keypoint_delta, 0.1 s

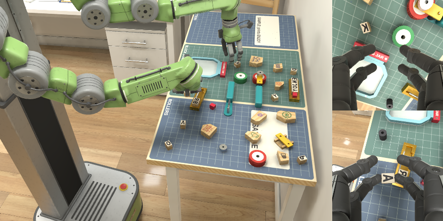R 31 817 1008, 1 76 65, 100 0 -2, 30, tips 18 -23 146, 18 23 146, -18 18 148, -18 -18 147. L 229 809 1190, 14 99 3, 20 0 -98, 37, tips 18 26 147, 18 -27 147, -18 -27 147, -18 27 146. Base. Camera 916, -4 68 73, 100 6 0

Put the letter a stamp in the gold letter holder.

R515508523531500509537500485t500500500i500500500m500492498r500507498 L500500500t500501500i500499500m500500500r500501500
